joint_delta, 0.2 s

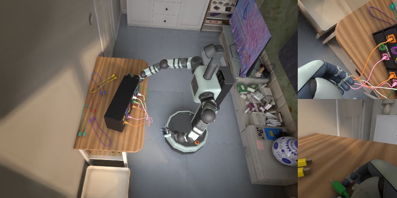R joints 70 25 75 40 33 47 28, 697 -382 11, 75 -5 -66, -6 -100 1, 13, tips 13 22 104, 13 58 106, 6 37 62, -8 34 56. L joints 155 38 -41 120 -43 -22 51, 416 306 219, 28 -94 -19, -43 -30 86, 24, tips 12 -21 104, 18 -58 106, 3 -57 105, -10 -58 102. Torso joints 715. Base. Camera 674 965 1658, -10 -54 -83, -99 9 5

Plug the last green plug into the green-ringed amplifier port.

R493479516465511505502497t499503500i500496500m500500500r500500500 L499500501499500500501499t500500500i500500500m500500500r500500500 B500500500
